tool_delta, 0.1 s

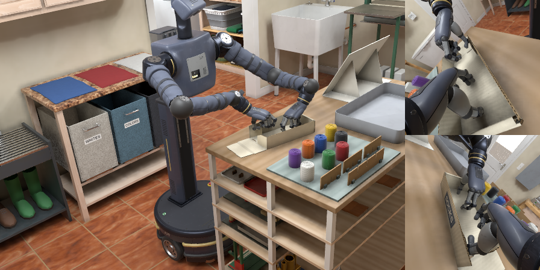R 215 929 1834, 19 98 4, 96 -18 -21, 25, tips 14 19 106, 16 75 108, 6 43 74, -10 40 66, -22 39 60. L 343 957 1869, 0 100 -1, 87 0 49, 65, tips 16 -5 124, 24 -85 125, 6 -85 124, -10 -40 64, -21 -39 58. Base. Camera 973, -4 45 89, 100 9 0

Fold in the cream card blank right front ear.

R495507498500500500501t502499500i500500500m500501500r500500500l501500500 L501503523500501500497t499496501i499499501m500499501r500500500l500500500 B500500500
